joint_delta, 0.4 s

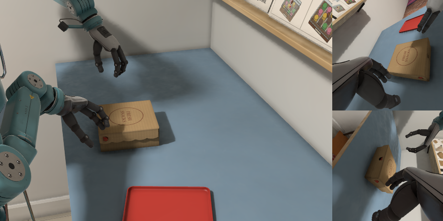R joints 32 47 -71 142 -6 -75 12, 367 -132 896, 53 -30 -79, 52 86 2, 70, tips 15 4 124, 21 89 126, 4 90 125. L joints 82 56 -91 120 61 -49 27, 449 149 944, -1 -1 -100, -70 71 0, 45, tips 15 -17 124, 21 -77 126, 4 -77 125. Torso joints 327. Base. Camera 291 -1071 1475, 24 84 -48, 96 -27 0

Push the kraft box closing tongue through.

R538497574500650443540500t500500500i500499500m499501501 L501498500498501499499501t500500500i500500500m500500500 B500500500
